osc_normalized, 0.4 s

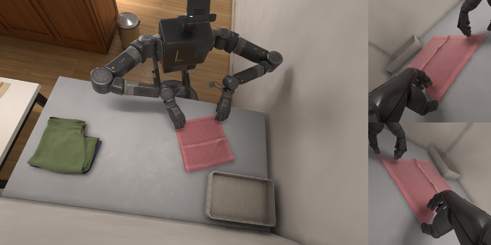R 444 -123 45, 6 3 -100, 91 41 7, 41, tips 15 19 124, 21 75 126, 4 75 125, -13 76 121, -28 78 109. L 451 127 45, 6 -2 -100, -92 38 -6, 41, tips 15 -19 125, 21 -75 125, 4 -75 125, -13 -76 122, -28 -77 109. Base. Camera 813 -310 1039, -33 20 -92, 25 96 12

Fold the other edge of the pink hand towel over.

[0.006, -0.001, -0.069, 0.000, 0.000, 0.000, 0.14, 0.000, 0.000, 0.000, 0.000, 0.000, 0.000, 0.000, 0.000, 0.000, 0.000, 0.000, 0.000, 0.000, 0.000, 0.000, 0.001, -0.005, -0.069, 0.000, 0.000, 0.000, 0.14, 0.000, 0.000, 0.000, 0.000, 0.000, 0.000, 0.000, 0.000, 0.000, 0.000, 0.000, 0.000, 0.000, 0.000, 0.000, 0.000, 0.000, 0.000]
